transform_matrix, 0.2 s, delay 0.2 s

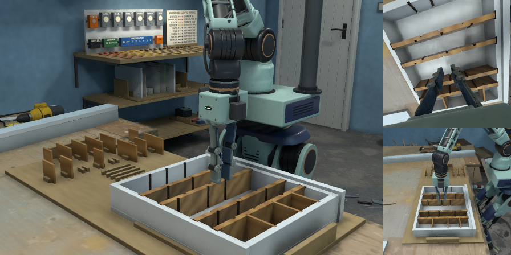R 467 250 904, 1 0 -100, -100 2 -1, 24. Base. Camera 1201 867 1268, -69 -67 -26, -70 72 1
matrix: -0.019 -1.000 0.012 0.467 -1.000 0.019 0.005 0.250 -0.005 -0.012 -1.000 0.904; gripper: 0.024
base: 0.000 0.000 0.000

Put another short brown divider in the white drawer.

matrix: -0.018 -1.000 0.003 0.425 -1.000 0.018 -0.001 0.134 0.001 -0.003 -1.000 0.904
